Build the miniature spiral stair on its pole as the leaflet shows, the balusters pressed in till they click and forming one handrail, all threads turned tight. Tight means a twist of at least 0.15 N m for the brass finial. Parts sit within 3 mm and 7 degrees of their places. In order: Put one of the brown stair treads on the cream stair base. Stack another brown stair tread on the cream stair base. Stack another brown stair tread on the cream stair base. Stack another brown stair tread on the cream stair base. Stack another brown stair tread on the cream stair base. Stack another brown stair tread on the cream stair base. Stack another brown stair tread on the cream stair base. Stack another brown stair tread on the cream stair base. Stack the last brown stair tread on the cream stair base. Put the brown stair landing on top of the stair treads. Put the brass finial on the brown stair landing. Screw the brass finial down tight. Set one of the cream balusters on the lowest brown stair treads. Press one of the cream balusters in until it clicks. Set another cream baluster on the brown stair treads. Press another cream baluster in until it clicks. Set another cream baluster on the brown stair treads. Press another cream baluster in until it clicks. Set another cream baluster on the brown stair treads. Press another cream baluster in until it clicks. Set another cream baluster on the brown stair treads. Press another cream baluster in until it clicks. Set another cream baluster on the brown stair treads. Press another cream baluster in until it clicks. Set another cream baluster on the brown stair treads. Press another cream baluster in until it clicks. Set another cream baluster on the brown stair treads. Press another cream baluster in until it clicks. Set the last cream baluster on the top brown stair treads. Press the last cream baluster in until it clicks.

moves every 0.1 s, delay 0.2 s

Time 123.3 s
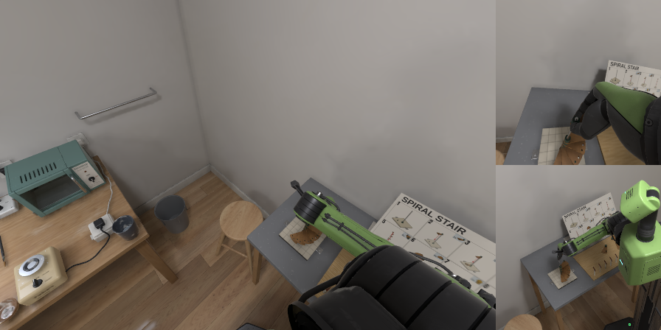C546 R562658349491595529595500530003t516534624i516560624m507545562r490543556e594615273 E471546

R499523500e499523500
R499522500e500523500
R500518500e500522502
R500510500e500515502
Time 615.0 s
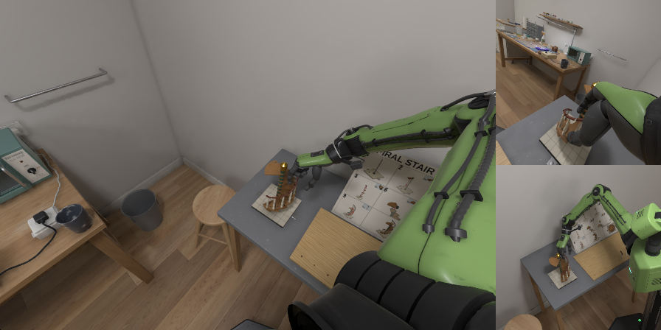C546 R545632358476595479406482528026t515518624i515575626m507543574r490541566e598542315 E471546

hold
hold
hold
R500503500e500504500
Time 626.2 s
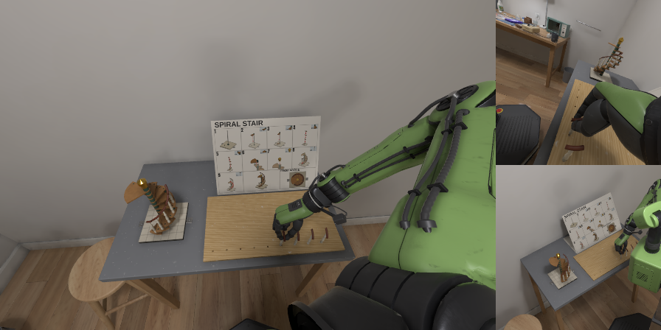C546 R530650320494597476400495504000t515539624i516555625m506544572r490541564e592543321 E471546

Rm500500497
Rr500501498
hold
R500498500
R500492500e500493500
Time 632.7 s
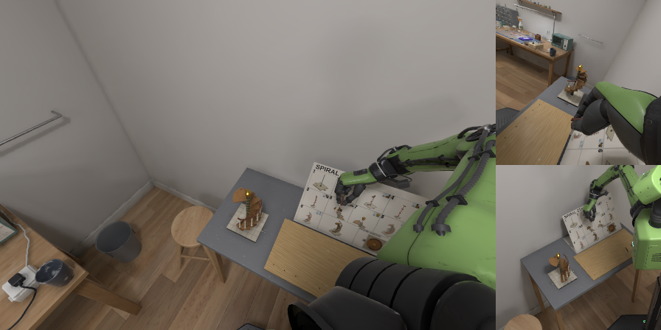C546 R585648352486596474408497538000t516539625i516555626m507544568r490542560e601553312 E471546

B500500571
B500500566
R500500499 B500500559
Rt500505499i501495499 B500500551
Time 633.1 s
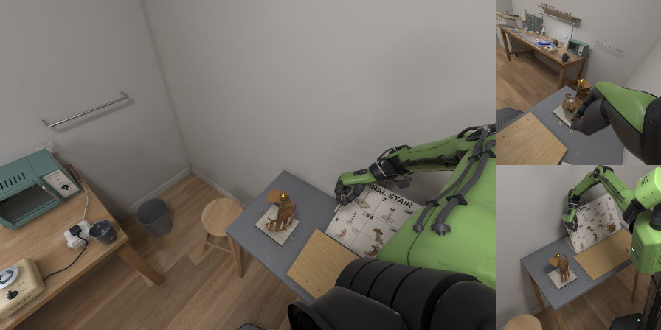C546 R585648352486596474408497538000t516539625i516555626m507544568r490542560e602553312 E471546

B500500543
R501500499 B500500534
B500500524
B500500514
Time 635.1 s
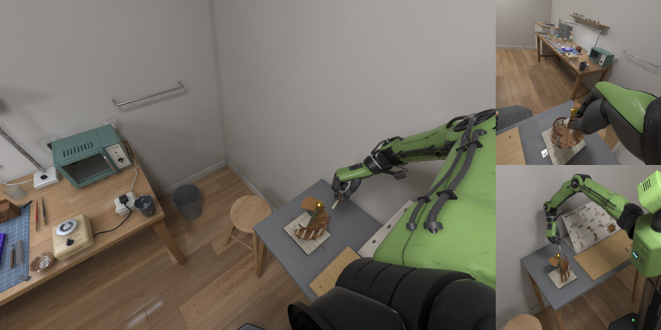C546 R582645354491595471404499529000t516539625i516555626m507544568r490542560e600550314 E471546

R499504500e499504501
R499512500e499512501
R500520500e499519501
R500526501e500523501
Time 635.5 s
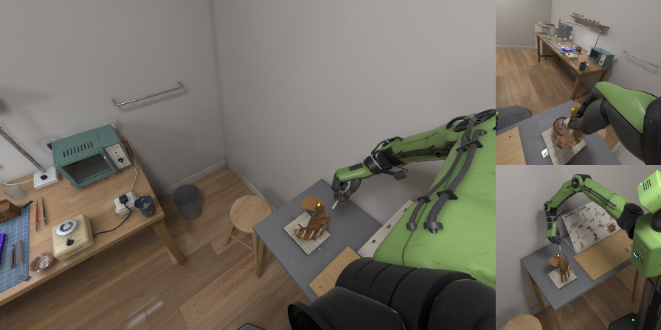C546 R582645354491595471404499529000t516539625i516555626m507544568r490542560e600551314 E471546

R500529501e500524500
R500527501499500500500e500523500
R500524501e500522500
R500523501e500522500
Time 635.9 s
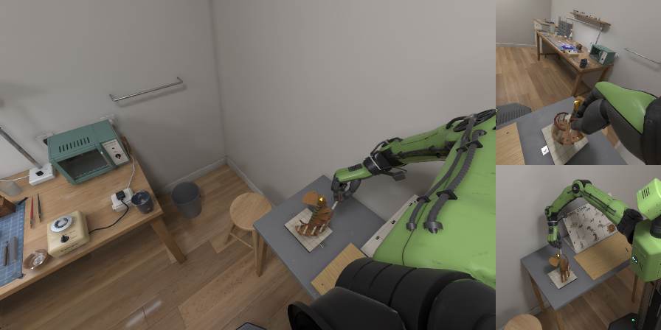C546 R582646353491596472404500530000t516539625i516555626m507544568r490542560e600551314 E471546

R500520501e500522500
R500514501e500518500
R500506501
hold
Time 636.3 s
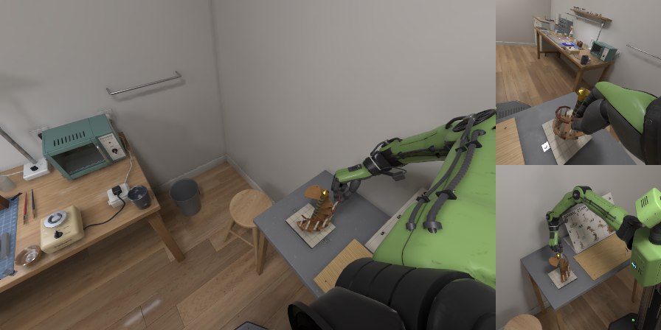C546 R582645354491595471404500529000t516539625i516555626m507544568r490542560e600550314 E471546

hold
hold
hold
R500501500
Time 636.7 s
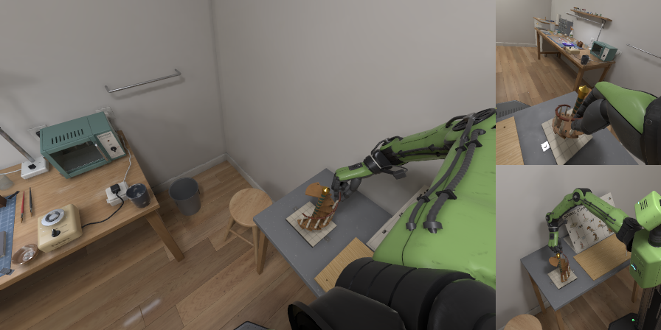C546 R582645354491595471404500529000t516539625i516555626m507544568r490542560e600550314 E471546

R500504500e500504500
R500507500e500507500
R500506500e500507500
hold
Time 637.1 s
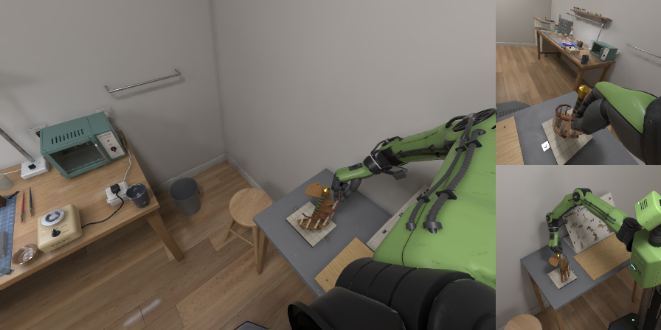C546 R582645354491595471404500529000t516539625i516555626m507544568r490542560e600550314 E471546

hold
hold
hold
hold
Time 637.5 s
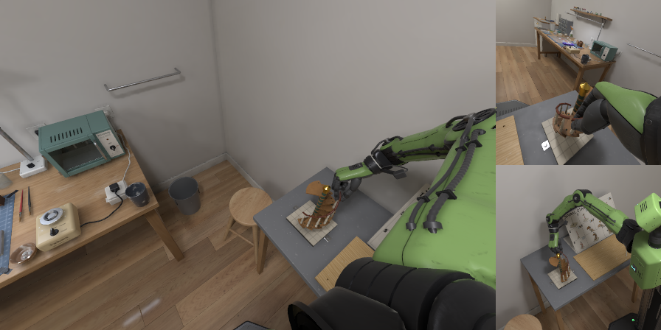C546 R582645354491595471404500529000t516539625i516555626m507544568r490542560e600550314 E471546

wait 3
Rt500503499i500497499
Rt500501500i500499500
Rt500499500i500501500
Rt500498500i500502500
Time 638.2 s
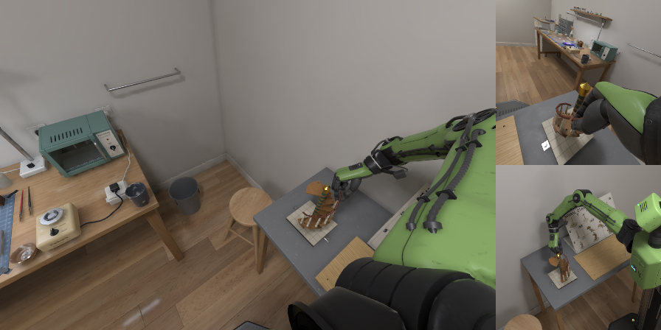C546 R582645354491595471404500529000t516539625i516556626m507544568r490542560e600550314 E471546

Rt500496500i500503500
Rt500495500i499505500
Rt500492500i499507500m500500502r500499503
Rt500494499m500499504r500499504
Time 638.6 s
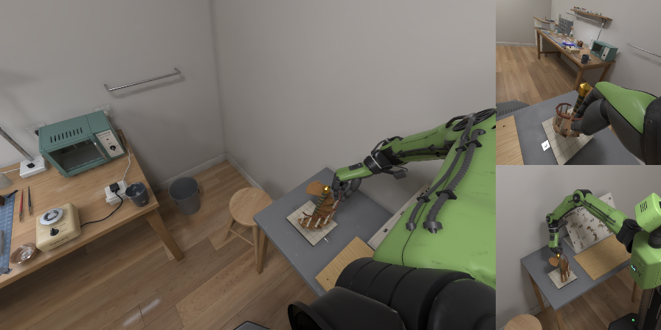C546 R582645354491595471404500529000t515536625i516558626m507544568r490542560e600550314 E471546

Ri500503499m500499505r500499504
Rt500499500r500500503
Rm500500502r500500502
Rm500500501
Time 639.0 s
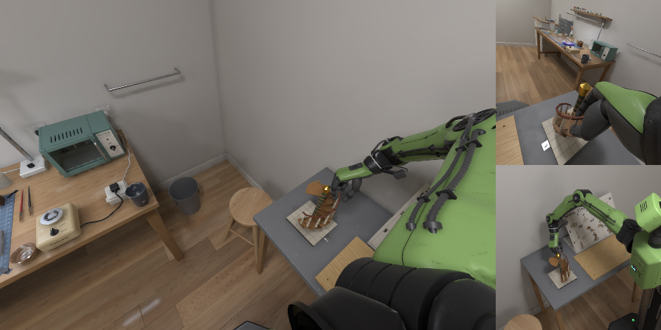C546 R582645354491595471404500529008t515530624i516563625m507543572r490540564e600550314 E471546

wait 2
R500499499501498501500t499495499i499505500
R500499498503496501500t499488499i499512500
R501499497504494502500t500489500
R502499496505492503500
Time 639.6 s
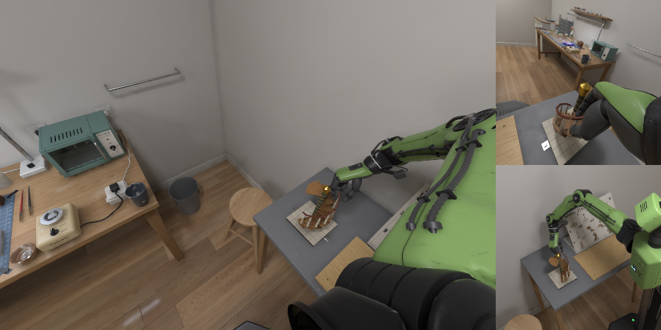C546 R583644354491595472404499528012t515528624i515566625m507543574r490541566e600550314 E471546

R502499496505491504500
R501499497505491504500t500499500
R501499497505491504500
R501498496506492504500
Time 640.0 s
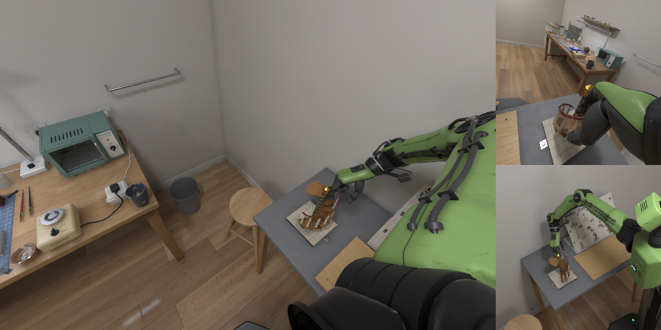C546 R583644352489597478401492514026t515518625i515575625m507543574r490541566e601551313 E471546

R501498496505492503500
R501498497505493503500
R501498498504495502500
R500499498503496502500
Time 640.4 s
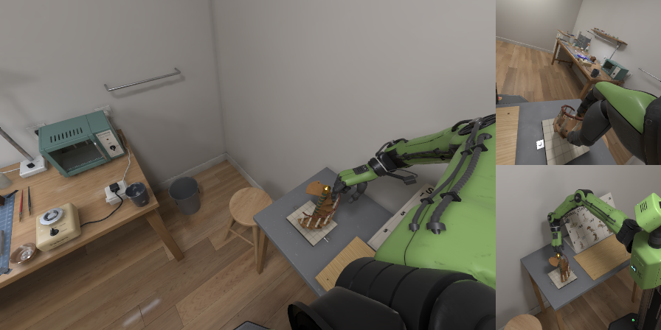C546 R584644351486598483401487503026t515518625i515575625m507543574r490541566e601551312 E471546

hold
hold
hold
R501501499
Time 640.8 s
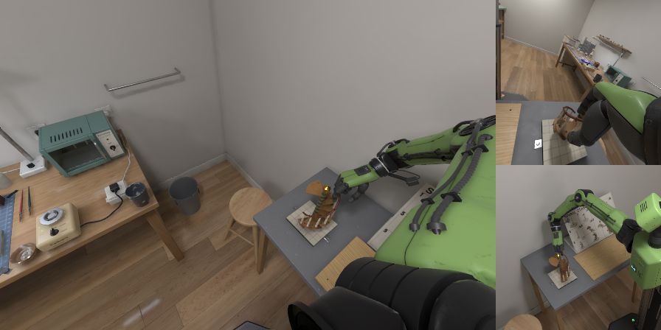C546 R584643351485598486401484498026t515518625i515575625m507543574r490541566e602551312 E471546

R502501499501499499500
R502501499
hold
hold
R499500500
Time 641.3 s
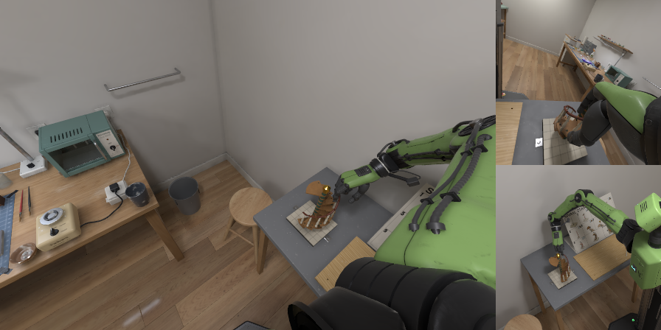C546 R584644351485598487401485497026t515518625i515575625m507543574r490541566e602551312 E471546

R499504500e500504500
R500510500e500510500
R500513500e500514499
R500509500e500510500
hold
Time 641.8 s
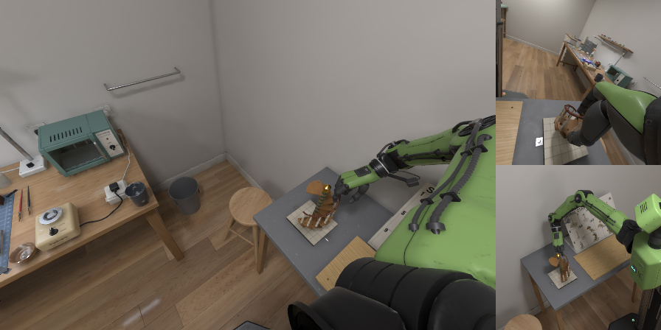C546 R584644350486598487401485497026t515518625i515575625m507543574r490541566e602552312 E471546

R500501499500500500500m499500501
hold
Rr500499501
Rm500501502
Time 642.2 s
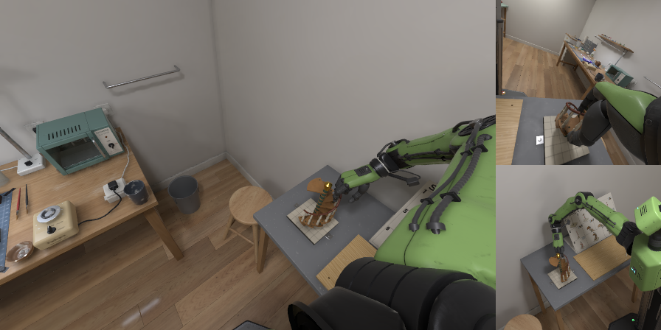C546 R584644351485598487401485497026t515518625i515575625m506543573r490541566e602551312 E471546

hold
R500502499
R500503499
R501504499500500499500
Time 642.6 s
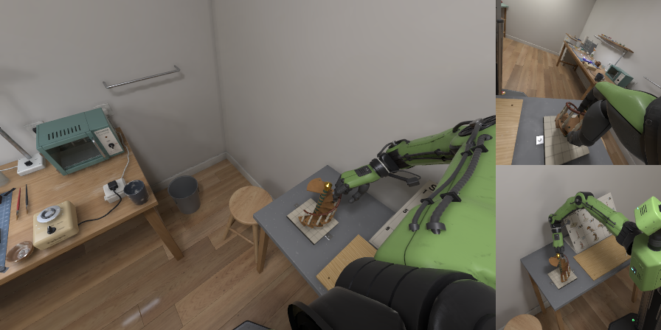C546 R584644351485598487401485497026t515518625i515576625m506544574r490540567e602551312 E471546

hold
hold
R500504499
hold
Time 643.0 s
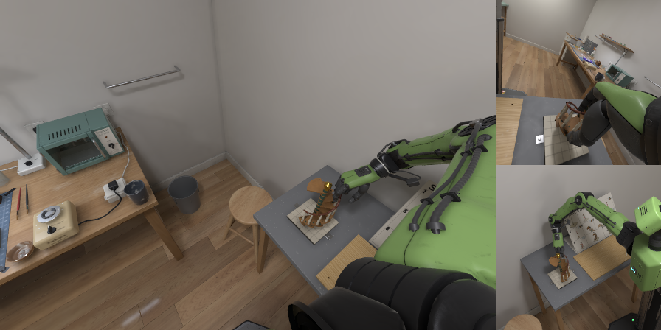C546 R585644351486598488401485497026t515518625i515576625m506544574r490540566e602551312 E471546

R501505499r500501500
R501506499500501499500
R501506499m501500502
R500506498
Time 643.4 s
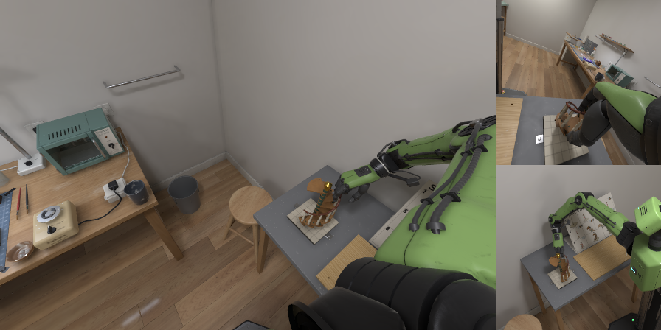C546 R585644351486598488401485497026t515518625i515576625m506544574r490540566e602551312 E471546

R500506499499500499500r500500501
Rm500499503
hold
Rr500499501
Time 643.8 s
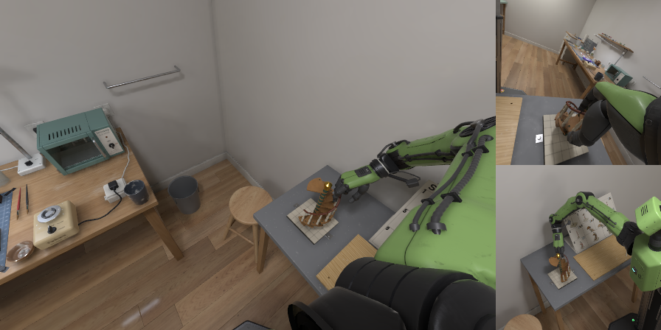C546 R585644352486598490401486497026t515518625i515576625m506543574r490540565e602552313 E471546

hold
Rr500499501
Rr500500502
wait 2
R502494500496499502500m500500503r499500502
R502482500493498505500
R501473501493497506500r499500500
R500472500494497505500m500500498r500501499
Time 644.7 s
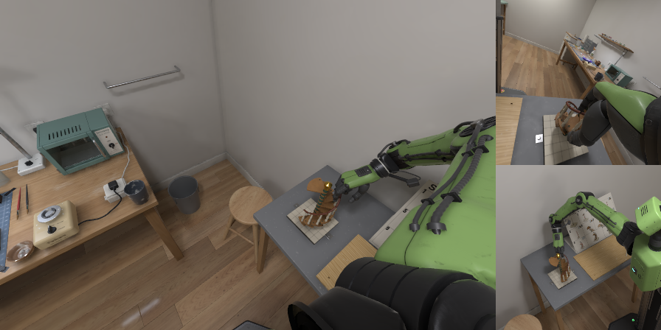C546 R585642351484598487401483497026t515518625i515576625m507543576r490540567e602551312 E471546

R499481499496498503500
hold
hold
hold
